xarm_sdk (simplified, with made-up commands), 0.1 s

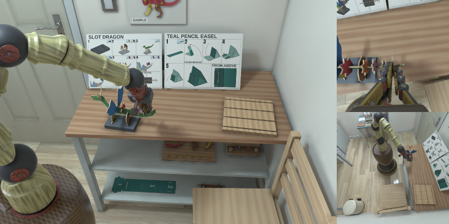R 575 -109 872, 43 20 -88, 40 -92 -1, 3. Base. Camera -147 -789 1691, 60 47 -65, 59 -81 -4
arm.set_servo_cartesian([575.4, -109.1, 872.2, -179.2, -28.0, 23.2])
arm.set_gripper_position(17)
base.move(0.0, 0.0, 0.0)

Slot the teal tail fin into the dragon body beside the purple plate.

arm.set_servo_cartesian([575.2, -109.2, 868.4, -179.3, -28.1, 23.2])
arm.set_gripper_position(0)
base.move(-0.1, 0.0, 0.0)
